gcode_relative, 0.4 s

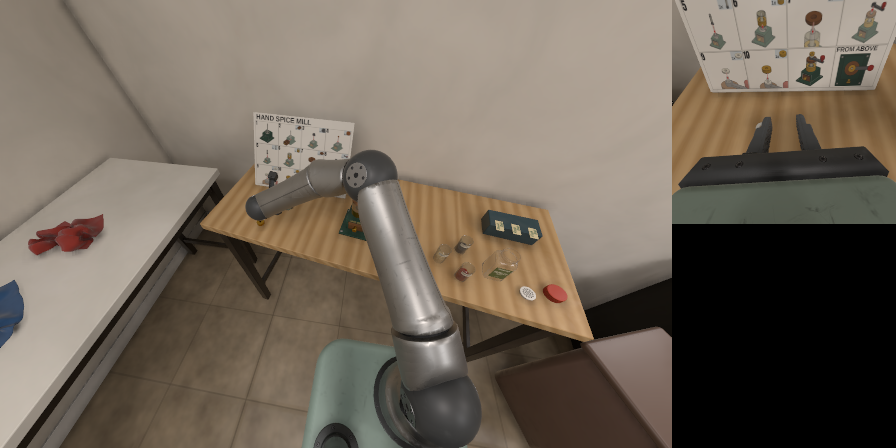R 585 447 88, 79 2 -61, 2 -100 0, 34. Base. Head 9 51. Camera 7 161 695, 62 9 -78, 15 -99 0

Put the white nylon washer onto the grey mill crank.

G91 G1 X18.1 Y47.1 Z-42.2 A-0.1 B-1.1 C1.8 S34.5
